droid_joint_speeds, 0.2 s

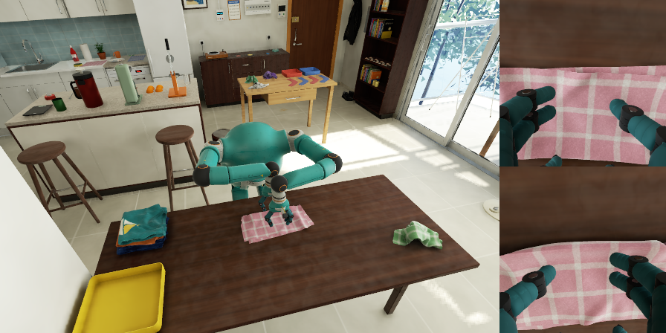R joints 132 45 -82 113 102 -83 6, 407 11 55, 1 1 -100, 0 100 1, 57, tips 0 -38 145, 12 37 147, -12 37 147. L joints 124 43 -75 93 -83 94 -13, 511 17 57, -1 3 -100, 1 -100 -3, 58, tips 0 38 145, 12 -37 146, -12 -37 146. Torso joints 313. Base. Camera 1296 -240 959, -81 14 -58, 20 98 -5

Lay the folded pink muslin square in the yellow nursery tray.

[-0.06, -0.01, -0.04, 0.03, -0.08, 0.04, -0.01, 0.54, 0.000, 0.000, 0.000, 0.000, 0.000, 0.000, 0.000, 0.000, 0.000, -0.06, 0.00, -0.03, 0.03, -0.05, -0.05, 0.09, 0.54, 0.000, 0.000, 0.000, 0.000, 0.000, 0.000, 0.000, 0.000, 0.000, 0.000, 0.000, 0.000, 0.00]
